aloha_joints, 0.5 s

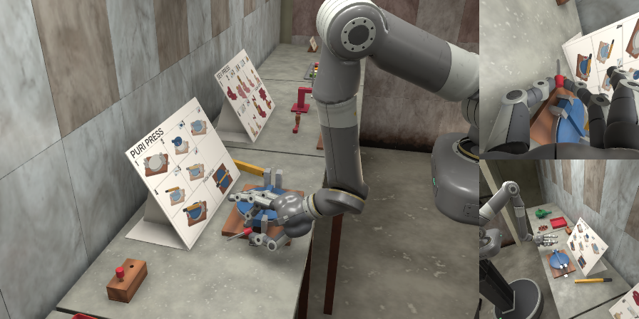R joints -29 57 -9 136 40 -76 59, 570 83 88, 82 -4 -57, 50 -42 76, 12, tips 0 -18 175, 30 95 176, 0 16 177, -30 95 176. Torso joints 918. Base. Camera 284 984 784, 30 -84 -46, -94 -33 -1
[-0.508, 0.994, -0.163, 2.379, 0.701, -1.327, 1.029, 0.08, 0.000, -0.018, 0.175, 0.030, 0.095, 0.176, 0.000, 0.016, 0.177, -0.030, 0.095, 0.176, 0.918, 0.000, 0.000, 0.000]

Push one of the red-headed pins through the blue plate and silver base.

[-0.370, 1.208, -0.039, 2.470, 1.050, -1.909, 1.699, 0.00, 0.000, 0.007, 0.163, 0.030, 0.095, 0.176, 0.000, -0.022, 0.156, -0.030, 0.095, 0.176, 0.919, 0.000, 0.000, 0.000]
